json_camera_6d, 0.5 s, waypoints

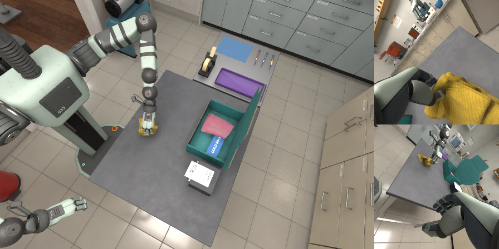R -411 305 690, -5 44 90, 82 -50 29, 40, tips 13 13 104, 17 66 105, 3 65 105, -10 66 102. L -196 28 949, -6 52 85, 7 -85 52, 3, tips 14 -34 103, 17 -50 105, 4 -49 105, -11 -45 102. Base. Camera 929, 5 -44 -89
{"right": {"position": [-0.411, 0.305, 0.690], "rotation": [-0.570, -0.749, 0.337, 0.820, -0.495, 0.286], "gripper": 0.040, "thumb": [0.013, 0.013, 0.104], "index": [0.017, 0.066, 0.105], "middle": [0.003, 0.065, 0.105], "ring": [-0.010, 0.066, 0.102]}, "left": {"position": [-0.196, 0.028, 0.949], "rotation": [-0.996, -0.091, -0.009, 0.073, -0.850, 0.522], "gripper": 0.003, "thumb": [0.014, -0.034, 0.103], "index": [0.017, -0.050, 0.105], "middle": [0.004, -0.049, 0.105], "ring": [-0.011, -0.045, 0.102]}, "base": [0.000, 0.000, 0.000]}

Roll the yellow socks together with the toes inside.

{"right": {"position": [-0.411, 0.304, 0.690], "rotation": [-0.570, -0.749, 0.337, 0.820, -0.495, 0.287], "gripper": 0.040, "thumb": [0.013, 0.013, 0.104], "index": [0.017, 0.066, 0.105], "middle": [0.003, 0.065, 0.105], "ring": [-0.010, 0.066, 0.102]}, "left": {"position": [-0.206, -0.022, 0.976], "rotation": [-0.997, 0.027, -0.075, -0.078, -0.515, 0.854], "gripper": 0.000, "thumb": [0.014, -0.045, 0.099], "index": [0.017, -0.039, 0.101], "middle": [0.004, -0.046, 0.103], "ring": [-0.011, -0.044, 0.102]}, "base": [0.000, 0.000, 0.000]}
